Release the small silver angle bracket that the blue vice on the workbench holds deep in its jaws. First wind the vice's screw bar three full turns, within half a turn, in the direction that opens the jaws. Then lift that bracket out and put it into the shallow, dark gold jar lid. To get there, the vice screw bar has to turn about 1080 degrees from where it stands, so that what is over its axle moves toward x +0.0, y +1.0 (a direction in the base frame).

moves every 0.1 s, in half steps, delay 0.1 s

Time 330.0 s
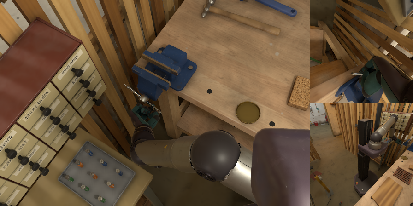C564 R466764372549527583421554530000t521544580i515564628m506544575r490540567l478539560e510661299

R475404518i501485496
R451420531i501489496
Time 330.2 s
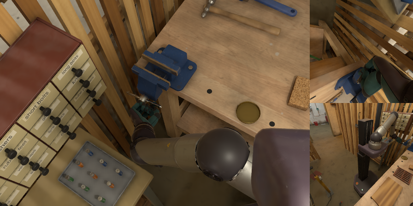C564 R467755371550527582421554530000t521544580i516554626m506544575r490540567l478539560e513655298

R431452542i501494498
R421476550i500497499
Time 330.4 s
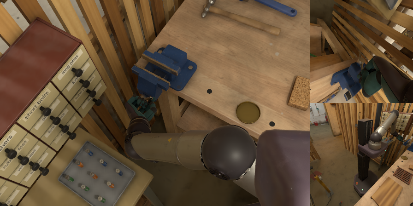C564 R464748373550527582421554530000t521544580i518544623m506544575r490540567l478539560e515652299

R420508552
R425532549i500501500
